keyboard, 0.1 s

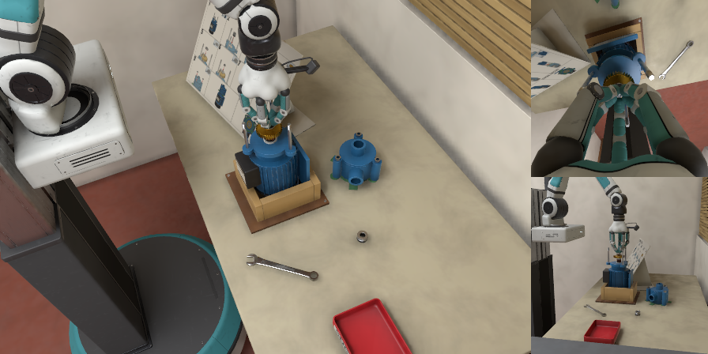R -53 711 725, 0 100 0, -72 0 -69, 8, tips 0 -12 147, 12 -3 147, 7 10 147, -7 10 147, -12 -4 147. Base. Camera 973, -6 78 62, 100 8 0

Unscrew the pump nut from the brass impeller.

> q11 x3
